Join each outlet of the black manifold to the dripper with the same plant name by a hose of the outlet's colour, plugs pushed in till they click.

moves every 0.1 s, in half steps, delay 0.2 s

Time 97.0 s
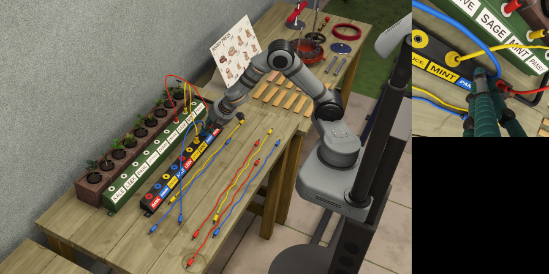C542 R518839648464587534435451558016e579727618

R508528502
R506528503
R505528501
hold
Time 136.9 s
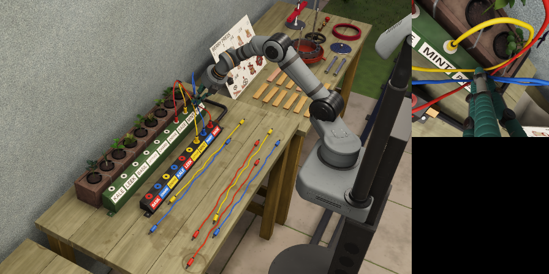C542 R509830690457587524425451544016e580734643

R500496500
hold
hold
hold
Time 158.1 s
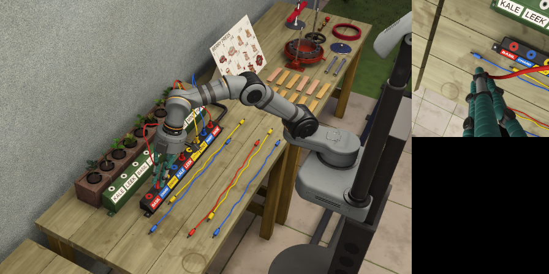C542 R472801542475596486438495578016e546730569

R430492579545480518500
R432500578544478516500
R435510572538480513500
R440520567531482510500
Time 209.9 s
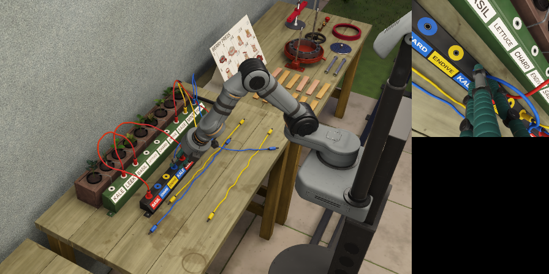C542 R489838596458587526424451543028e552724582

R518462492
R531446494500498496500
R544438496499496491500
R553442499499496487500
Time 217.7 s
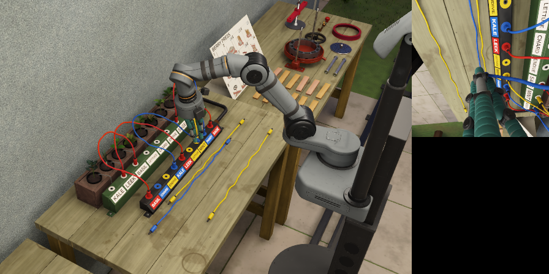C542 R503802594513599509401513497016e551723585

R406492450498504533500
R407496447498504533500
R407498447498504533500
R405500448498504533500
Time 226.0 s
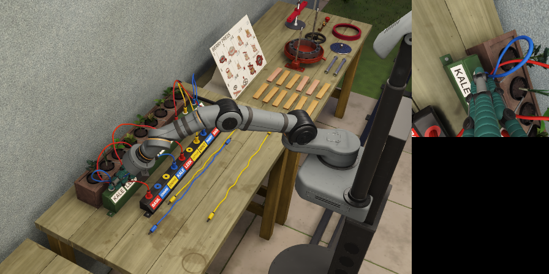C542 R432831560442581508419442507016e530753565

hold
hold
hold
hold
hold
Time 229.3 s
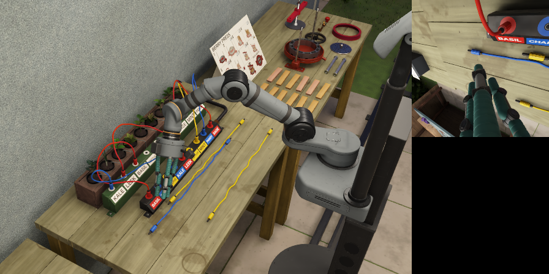C542 R477829545483575436489563577028e537739589

R500546484465540492500
R500542484470534492500
R496534486475528493500
R497526488483520494500
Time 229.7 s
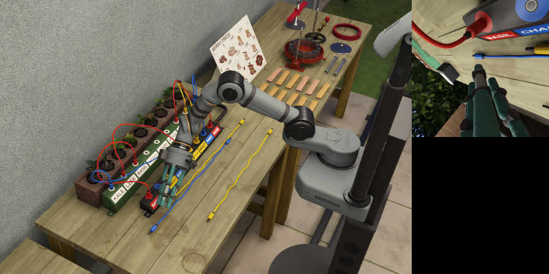C542 R478839542466558426515581557028e533747592

R499518491488514495500
R500508496495508499500
hold
hold
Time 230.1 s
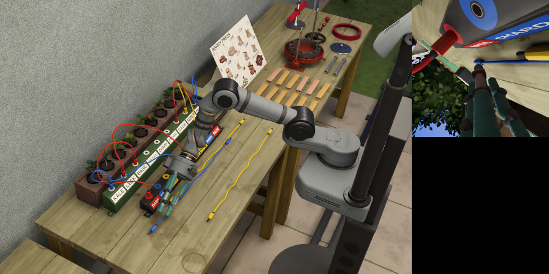C542 R477844540457550425525587543027e531752592

hold
R496504493
R491506484498502501500
R485510474
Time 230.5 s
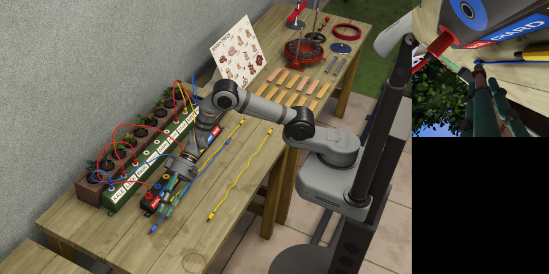C542 R477844540457550425525587543028e531753592

R481514467500504500500
R479516468500504500500
R481516472498504501500
R486518480
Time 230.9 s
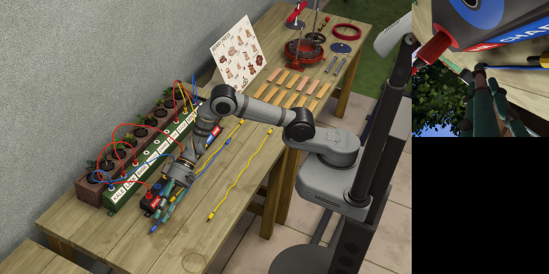C542 R473847533455549425526587542027e529756586

R493518488
R497514495
R496508498501500502479
R496508498
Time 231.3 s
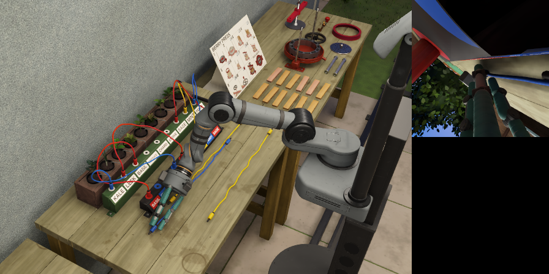C542 R471850530454548425526587541027e527760583

R496510498
hold
hold
hold
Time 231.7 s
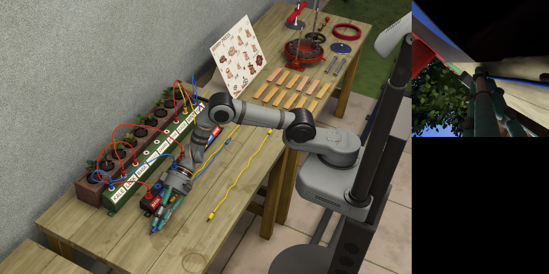C542 R471851530454548425525587541018e527761583

hold
hold
hold
hold
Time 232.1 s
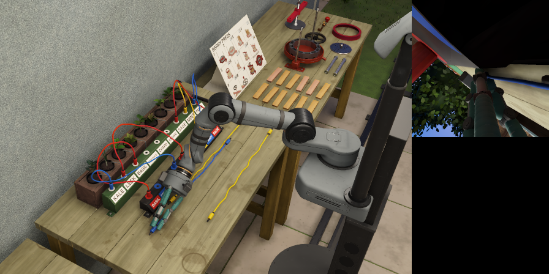C542 R471851530454548425525588541016e527761583

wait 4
R497498499502500499500
R497488499504498500500
R499474503508494502500
R502464508514490504500
R506458515521484504500
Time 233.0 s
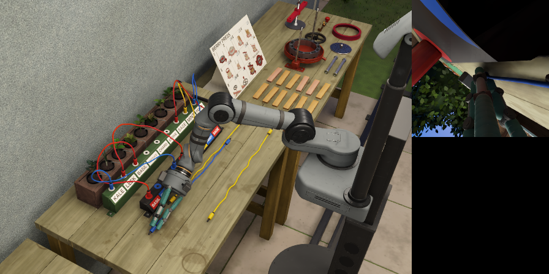C542 R470849530455550426525587544016e528757583

R508456521527480507500
R510456529533476509500
R513458534538470510500
R512462537542468513500
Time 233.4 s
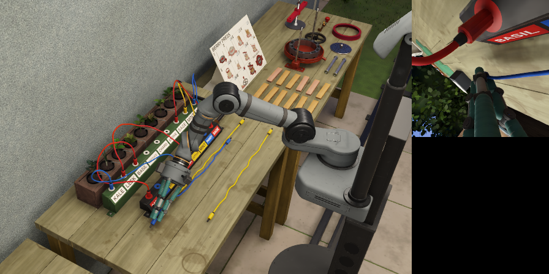C542 R472840533461561431514578561016e533744583

R513464539544468512500
R517466537545468511500
R517466537546468512500
R517468534546468512500
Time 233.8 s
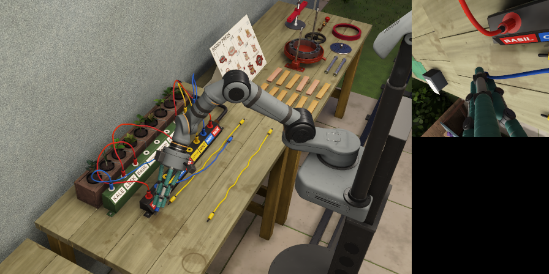C542 R475831542470578445491555583016e541732581

R519470533545466511500
R516474532545466511500
R510480533545468511500
R506486534545468511500
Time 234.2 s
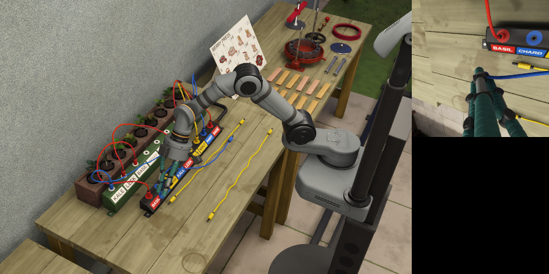C542 R478824549473590467464523591016e549724575

R499492535547468510500
R496500537547468510500
R493504539546468512500
R493510539544470512500
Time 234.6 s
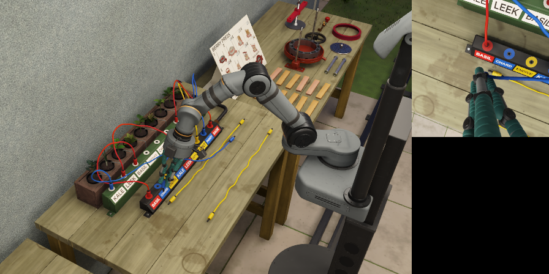C542 R479821557470595492442489581016e552721568

R492514537543472510500
R490524534537476508500
R490532527530480508500
R490534519521486504500
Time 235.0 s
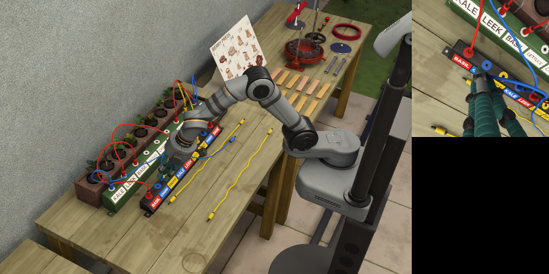C542 R477823565461591513429461558016e552721562

R492534514513492502500
R493530508507496500500
R496522505503498501500
R498510501
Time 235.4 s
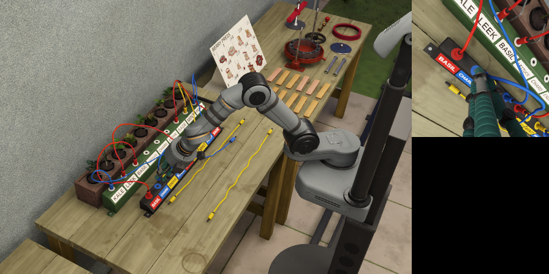C542 R475830569457588522425452545016e548725559

R501504502
hold
hold
hold
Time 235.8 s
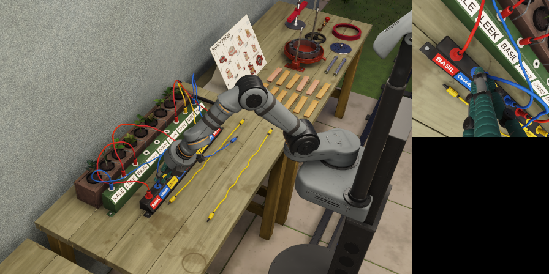C542 R474832570456587522425451545016e547725559

hold
hold
hold
hold
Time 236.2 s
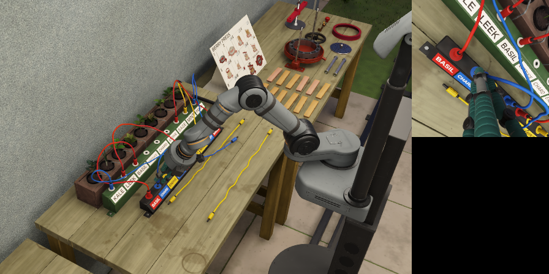C542 R474832570456587522425451545016e547725559

hold
hold
R498508504
R496514505503500501500
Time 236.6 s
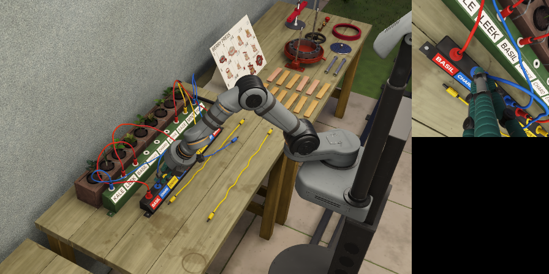C542 R474832570456587522425451545016e547725559

R496514505
R498512501
R501514502499500498500
R503518501
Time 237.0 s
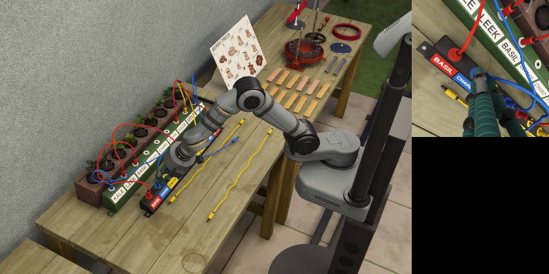C542 R473835571456587523425451544016e546727558

R501524502499500498500
R504532502500500496500
R504542502499502491500
R505550504498502489500
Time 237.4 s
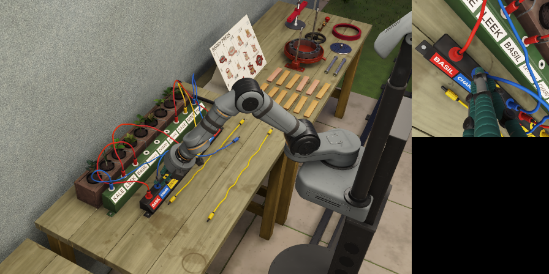C542 R474837571456587523425451544016e544729558

R506550506
hold
hold
hold
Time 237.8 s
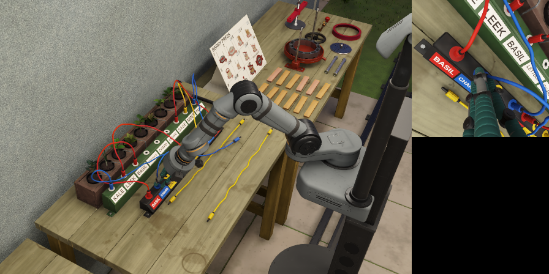C542 R474839570457587523425451544016e543730558

hold
hold
hold
hold
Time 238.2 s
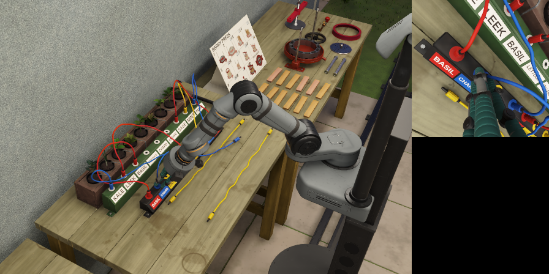C542 R474839570457587523425451544016e543731558

hold
hold
hold
hold
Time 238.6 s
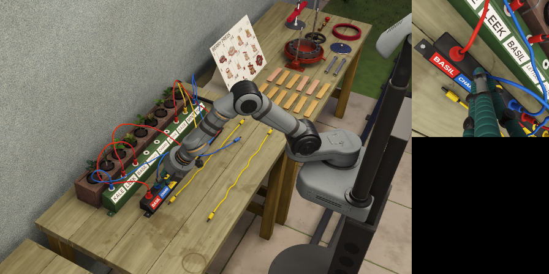C542 R474839570457587523425451544016e543731558

R506542506
R505536504498500492500
R501518502499500498500
R500504500500500500500
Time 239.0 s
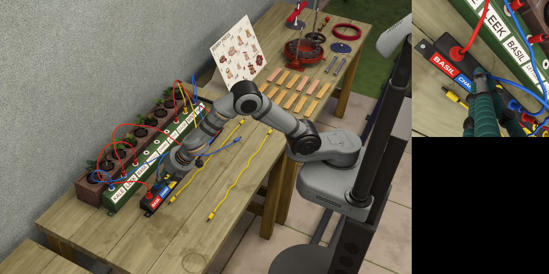C542 R474839570457587523425451544016e543730558

R500498500
R500496500500500500512
hold
hold
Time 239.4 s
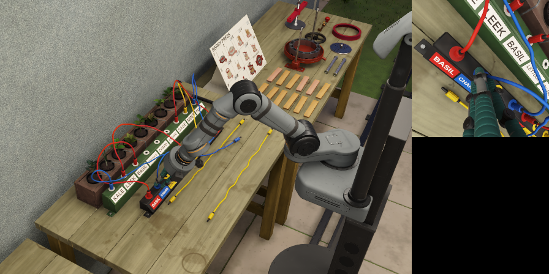C542 R474839570457587523425451544016e544730558

hold
R502498499
R503494498
R507484496
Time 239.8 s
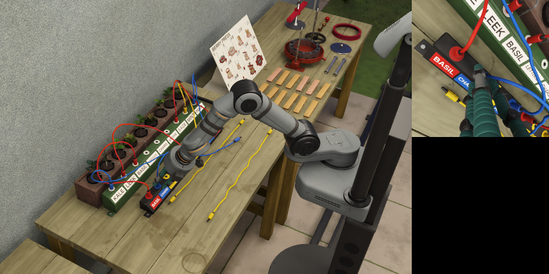C542 R474838570456587523425451544028e544729558

R515472494
R525456495501498497500
R537442500500496493500
R548434507502494487500
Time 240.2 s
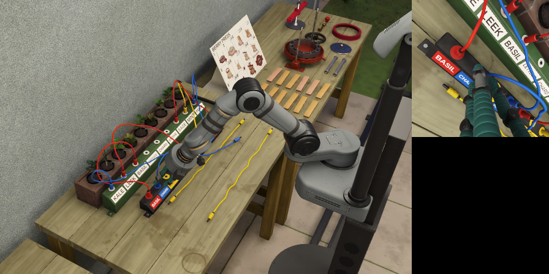C542 R476833569456587523425451544028e549724558

R557436518502490480500
R563446528503484473500
R563464542504480463500
R561484553504476456500
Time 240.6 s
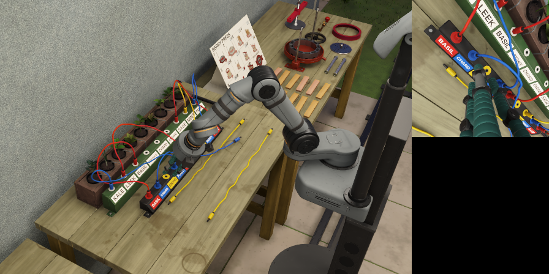C542 R487819572464591522417458538028e561715564

R555502559503472454500
R550514563504472451500
R549522569506472450500
R546526568507470452500
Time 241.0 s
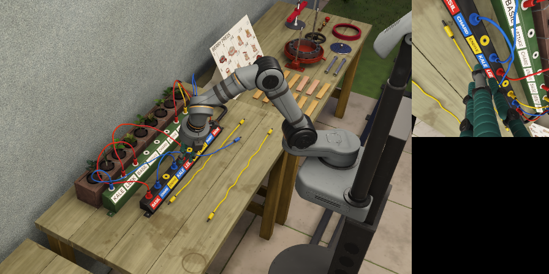C542 R500816583490597520403486520028e557717572

R546526568507470452500
R545524566509472451497
R544526567509472451497
R543526566507470452500
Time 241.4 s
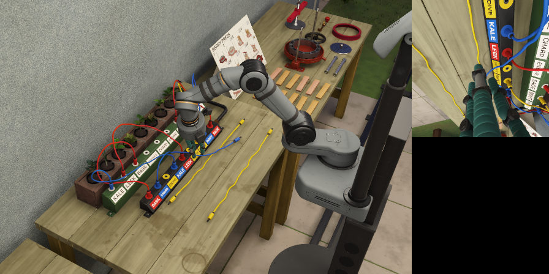C542 R510821598521594526403522498028e546727578

R544526565507470452500
R546528564506472455500
R546532564506474459500
R546534564506476462500
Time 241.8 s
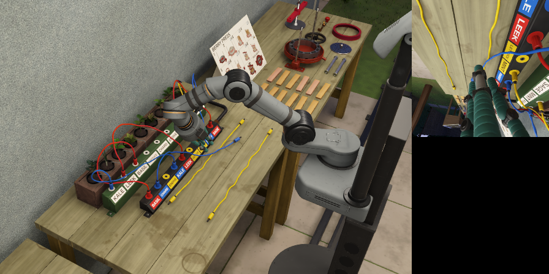C542 R520827612546580538420556479025e536740582

R547536561506480466500
R547538558505482469500
R546538556504484475500
R543536551504486479500
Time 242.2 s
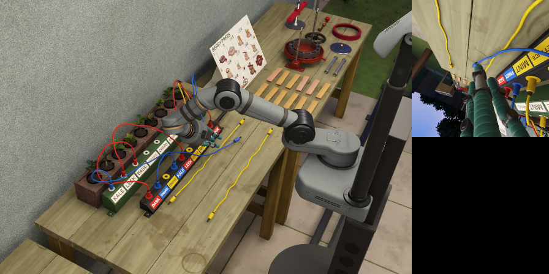C542 R531835626560564549443576470025e530751586

R536530542502488483500
R525524532501490486500
R517518522501494490500
R512510514501496495500
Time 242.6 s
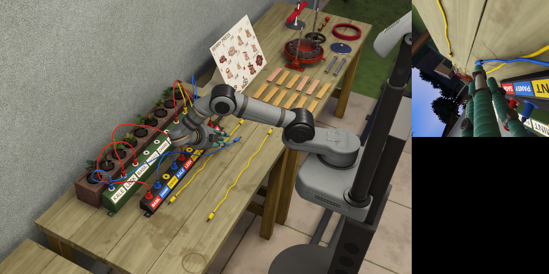C542 R539842636564553556459585467025e528758590

R506504506
hold
hold
hold
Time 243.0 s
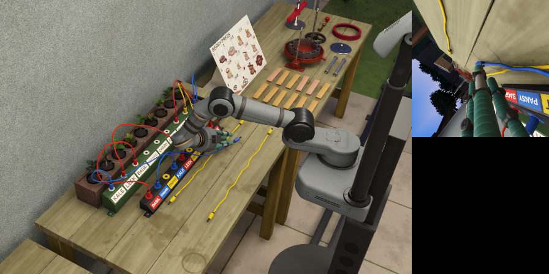C542 R542844639564550558463587466025e528760591

R505502504
R513504511500498500500
R524510521
R529512527500496500500
R529516527
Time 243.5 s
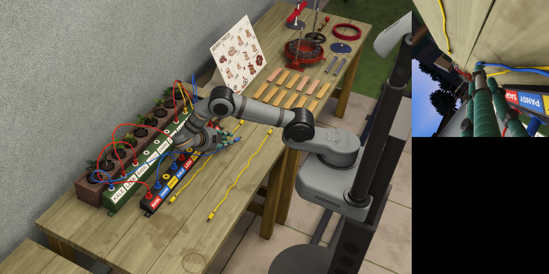C542 R544845641564550559464587466025e529759592

R525518523500498500500
R516518516
R510518510500498500500
R506514506
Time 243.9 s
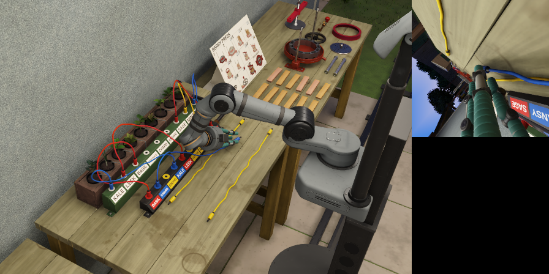C542 R550848646563549560465587466025e529760596

R504508502500500500481
R501508502
R501510502
hold
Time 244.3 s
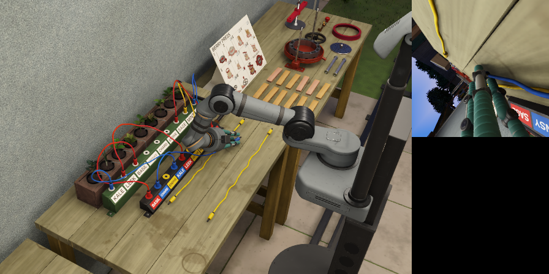C542 R551850647562549561465587466023e529761597

R499506505
hold
hold
hold
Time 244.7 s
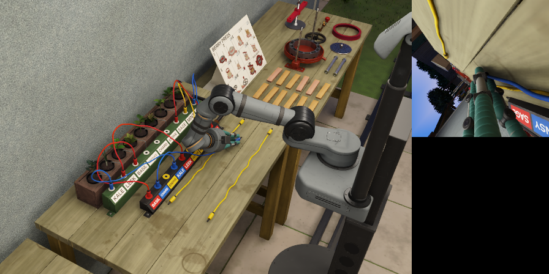C542 R551851647563549561465587466017e529761597

hold
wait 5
R499498505
R499488505499500503500
R496468500499504505500
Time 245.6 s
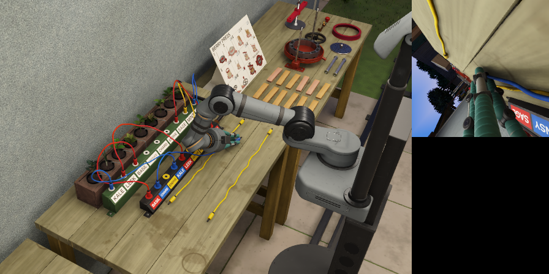C542 R551851647563549561465587466016e529761597

R489450497497506511500
R479434496496508516500
R471420494494512522500
R460406491494518529500
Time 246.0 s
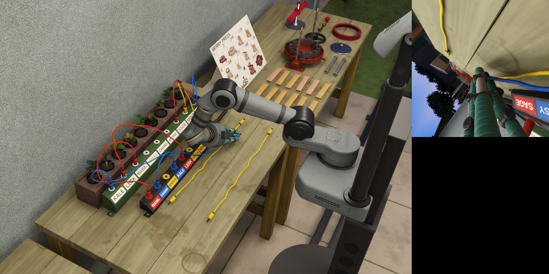C542 R549843647561554558458584465016e533749598

R452400489494520534500
R447400489492522537500
R442402487490522538500
R436414486491522540500
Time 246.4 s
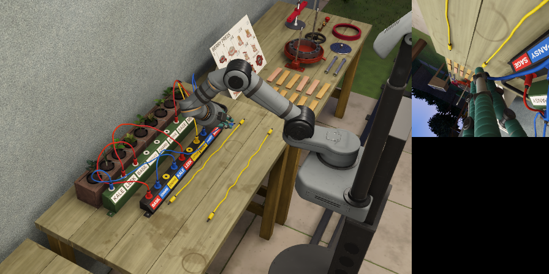C542 R539822645552571547435569468016e546730598

R431430480490524543500
R423448475488524544500
R416462475489524545500
R411478473489526548500
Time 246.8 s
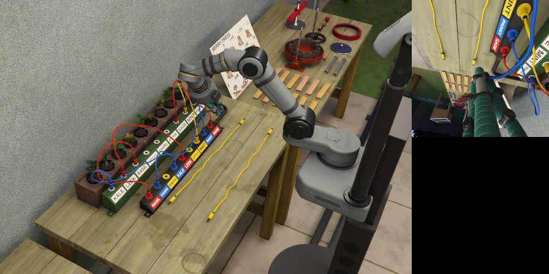C542 R525804641533588533412542477016e554722599

R408488468488526551500
R407494466488526551500
R407496466488526551500
R406498465489526553500
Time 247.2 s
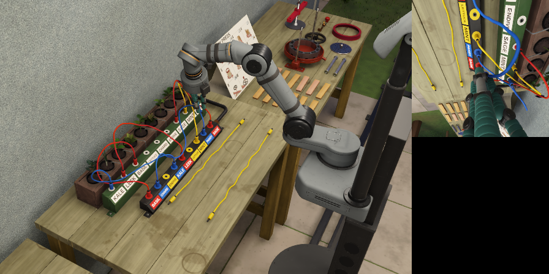C542 R505799635505597522400507494016e557720599

R409502463488526551500
R418510466488524546500
R427520473489520541500
R440536479493516532500
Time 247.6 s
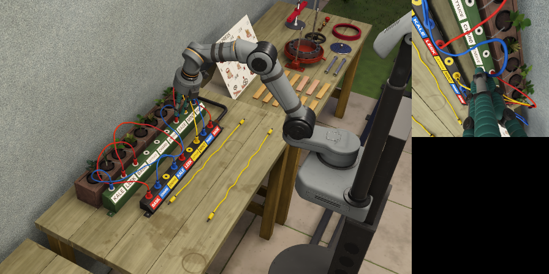C542 R486799627473595516406470514016e561717597

R454552485495512524500
R468566493497506515500
R479572500
R488568503499500503500
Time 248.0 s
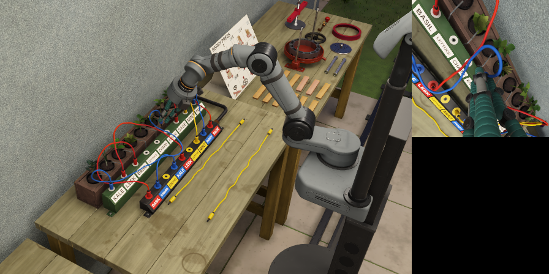C542 R473807623455588516416452526016e557719596

R493558504
R497540502
R498526501
R500514500
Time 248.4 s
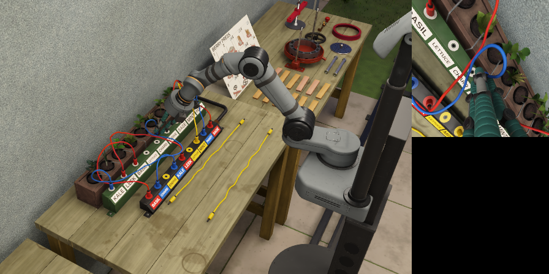C542 R471821624453587515417450527016e552724598

hold
hold
hold
hold
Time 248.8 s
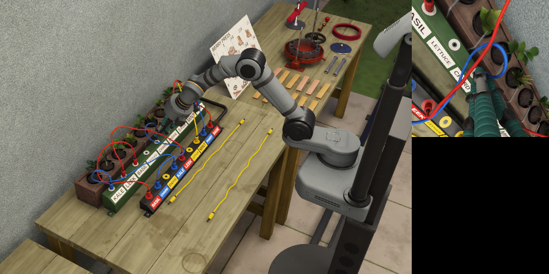C542 R471823624453587515417450527016e551725598

hold
hold
hold
hold
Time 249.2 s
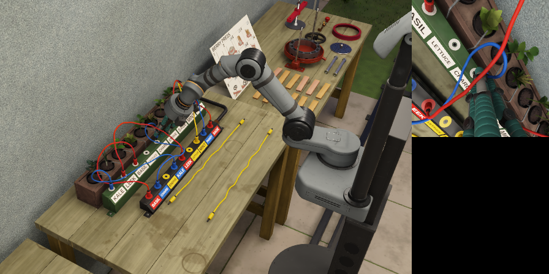C542 R471823624453587515417450527016e551725598

hold
R498508501
R499516503
R499516503
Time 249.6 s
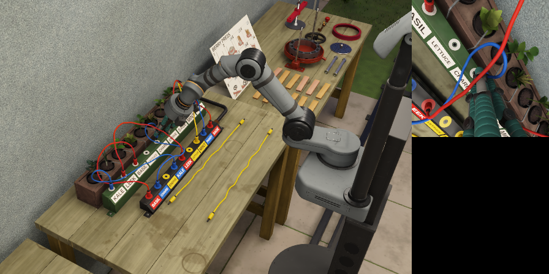C542 R471823624453587515417450526016e551725598

R500514500
R502516499499500498500
R502520499
R501526497498500497500
